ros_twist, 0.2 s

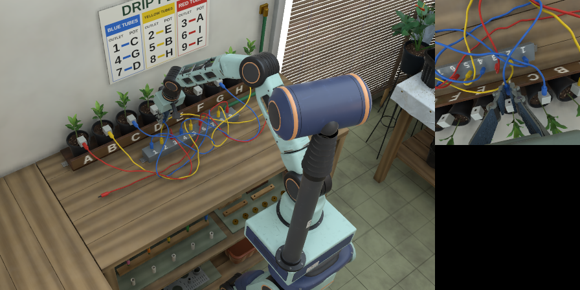R 681 114 138, 35 1 -94, -2 100 0, 13. Base. Camera -536 780 1486, 54 -41 -73, -58 -82 4

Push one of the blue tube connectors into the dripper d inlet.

twist: {linear: {x: 0.034, y: -0.002, z: -0.010}, angular: {x: 0.02, y: 0.03, z: -0.05}}
gripper: {position: 0.000}
cmd_vel: {linear: {x: 0.000, y: 0.000}, angular: {z: 0.00}}
